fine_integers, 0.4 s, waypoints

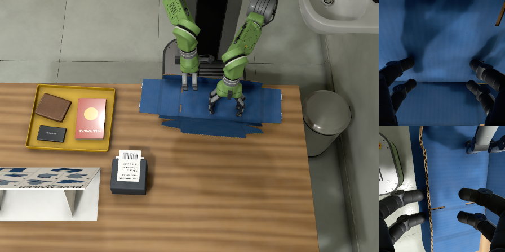R 411 -102 876, 26 12 -96, 96 -10 25, 43, tips 18 -30 131, 18 29 130, -18 29 131, -18 -31 130. L 506 26 843, 29 -4 -96, 10 100 -1, 79, tips 19 48 146, 18 -48 146, -18 -48 147, -18 48 147. Base. Camera 1250 -186 2399, -40 4 -92, 1 100 4
41102,-10220,87624,22209,20461,4236,4349,1821,-3007,13076,1842,2941,13042,-1842,2938,13050,-1842,-3110,13045,50630,2561,84279,1369,28454,-325,7937,1855,4772,14641,1842,-4765,14630,-1842,-4824,14668,-1842,4805,14661,0,0,0

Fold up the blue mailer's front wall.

38930,-8417,86013,24795,22520,4572,4453,1821,-3046,13087,1842,3016,13050,-1842,3013,13058,-1842,-3069,13120,50398,2849,82894,1366,28527,-150,9156,1858,5118,14669,1842,-5565,14730,-1842,-4739,14639,-1842,4801,14667,-19,1,0
